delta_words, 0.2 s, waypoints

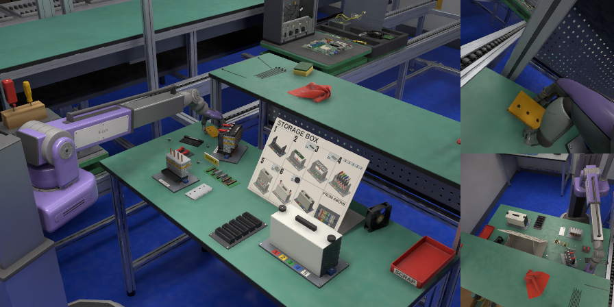R -79 1150 2117, 1 100 0, 88 -1 48, 57, tips 15 12 122, 22 83 123, 4 84 123, -13 84 119, -28 86 105. Base. Camera 1165, 0 52 86, 100 0 0

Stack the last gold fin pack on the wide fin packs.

R right 1 down 5 tipaway 0 close 1t500501500i500500500m500498500r500498500l500499501 B500500500
